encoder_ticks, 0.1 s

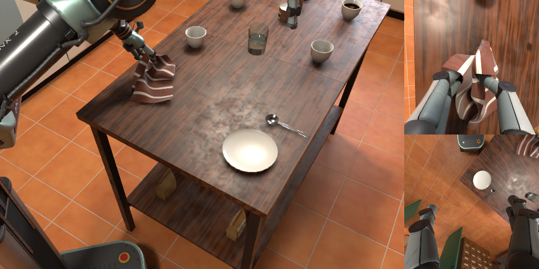R joints 110 -20 6 8 -115 -68, 623 -14 592, 0 0 -100, 0 100 0, 126, tips 0 -75 146, 12 74 147, -12 74 147. L joints -30 60 90 60 -31 139, 399 541 61, 49 -1 -87, 66 -66 37, 0, tips 0 12 146, 12 -6 148, -12 -6 148. Torso joints 941. Camera 357 -608 951, 13 64 -76, 98 -21 -1
3305,1817,2111,2135,744,1278,126,0,-75,146,12,74,147,-12,74,147,1706,2734,3076,2735,1696,3629,0,0,12,146,12,-6,148,-12,-6,148,941

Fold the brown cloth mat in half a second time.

3305,1817,2111,2135,743,1278,126,0,-75,146,12,74,147,-12,74,147,1706,2734,3076,2734,1696,3630,0,0,-8,137,12,10,141,-12,11,140,941
